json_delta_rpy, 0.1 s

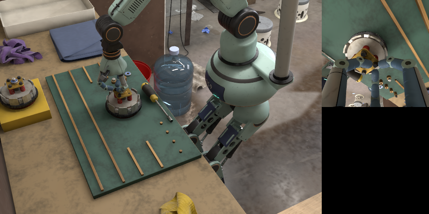R 480 -4 104, 0 0 -100, 32 -95 0, 16, tips 0 -16 133, 14 8 133, -14 8 133. Base. Camera 785 989 940, -33 -67 -67, -90 44 0

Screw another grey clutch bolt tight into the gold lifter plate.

{"arm": {"grip": 0.03}}
